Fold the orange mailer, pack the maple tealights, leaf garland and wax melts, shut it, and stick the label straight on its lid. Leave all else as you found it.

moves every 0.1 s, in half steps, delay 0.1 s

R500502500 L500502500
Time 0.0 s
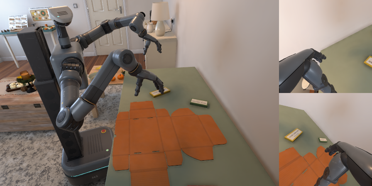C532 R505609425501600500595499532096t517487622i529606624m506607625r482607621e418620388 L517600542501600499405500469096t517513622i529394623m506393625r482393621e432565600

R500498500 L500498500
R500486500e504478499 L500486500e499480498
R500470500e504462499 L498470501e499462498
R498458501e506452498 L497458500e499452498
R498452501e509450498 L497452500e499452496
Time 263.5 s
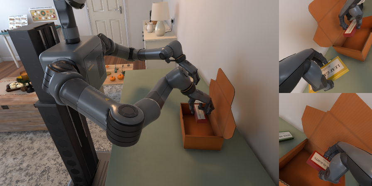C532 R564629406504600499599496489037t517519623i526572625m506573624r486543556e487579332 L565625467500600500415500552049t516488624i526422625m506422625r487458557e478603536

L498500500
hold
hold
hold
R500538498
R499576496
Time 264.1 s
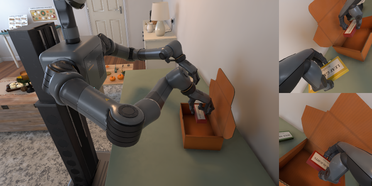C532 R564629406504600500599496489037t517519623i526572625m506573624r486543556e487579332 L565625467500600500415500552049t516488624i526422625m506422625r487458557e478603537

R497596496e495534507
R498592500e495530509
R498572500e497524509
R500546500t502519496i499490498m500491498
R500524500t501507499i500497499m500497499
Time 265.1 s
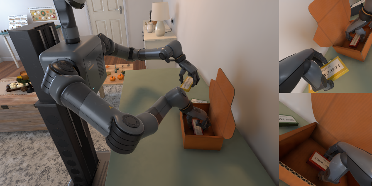C532 R564652405504600500599496489041t516518623i526575625m506576625r486543556e485590335 L565625467500600500415500552049t516488624i526422625m506422625r487458557e478603537

Rt501487500i501512500m500512500r500499505
Rt501485500i501509500m500509500r500498506
Rt501486500r500498506
Rt500490500r500499505 Lt504472495r500499499
Rt500493500r500500504
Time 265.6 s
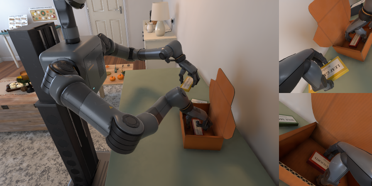C532 R564652405504600500599496489064t517506623i527586625m506586625r487540563e486590335 L565625467500600500415500552049t516488624i526422625m506422625r487458557e478603537

hold
Rt500497500
Rt500499500
hold
Rt500501500
R498496498
R500448498500494500500t499502501 Lt501472495
R502394500500488500500t499503500 L497494494
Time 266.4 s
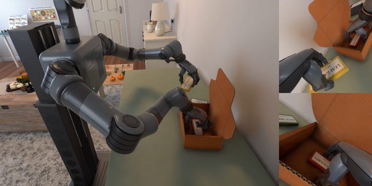C532 R564652405504600500599496489066t517504623i527586625m506586625r487540566e485590335 L565625467500600500415500552049t518488624i526422625m506422625r486457556e478603537

R500380500500486502500t500503500e505430477 L487452468500496500500
R498394500500486502500e503432481 L476412437498492500500
R499426496498486502500t500501500 L476406423498492500500
R499456492498486502500 L480422420498492500500
R497476478500486502500 L486444421496484501500
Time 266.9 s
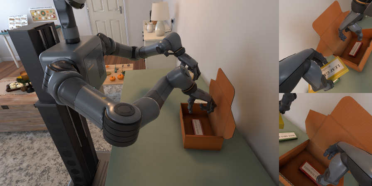C532 R564625405503600500600497501063t517507624i527586625m506586625r487540566e486576329 L561609455500600499412501548049t516488624i526422625m506422625r486457556e486600532

R492484463500486502500 L492462422494474501500
R487490439500486502500 L499486413494472501500
R484492422500486502500 L505510400494474499500
R481494402500486502500 L511536389494480499500
R477494388500486502500e420456442 L516556382496484499500
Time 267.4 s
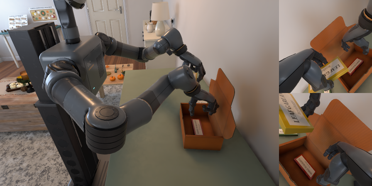C532 R561620392502600500599498515062t517507624i527586625m506586625r487540566e476571319 L559601431501600495404502528049t516488624i526422625m506422625r486457556e500598514

R472496375500486502500e411448449 L515574388496484499500
R470498361500486502500e404448456 L514584405496484499500
R468498349500486502500e406446468 L509596440496488499500
R469498353500486502500 L504596471496492499500
R480500410 L501564492
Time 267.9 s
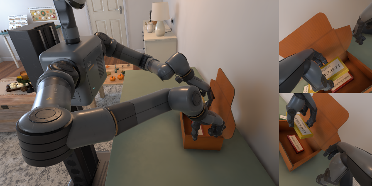C532 R553618356501600500596499528062t517507624i527586625m506586625r487540566e451559306 L563621404502600492401503514049t516488624i526422625m506422625r486457556e504603493

R494502473 L502524502498498500500
hold
hold
R500502500500500500500
hold
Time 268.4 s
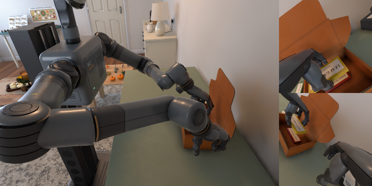C532 R551618344500600500595500532062t517507624i527586625m506586625r487540566e445555305 L563629404502600491401503511049t516488624i526422625m506422625r486457556e502606493

L500518500
L500548500e495506505
L502570502e491512505
L502576502e486518504
L500566500e488516500
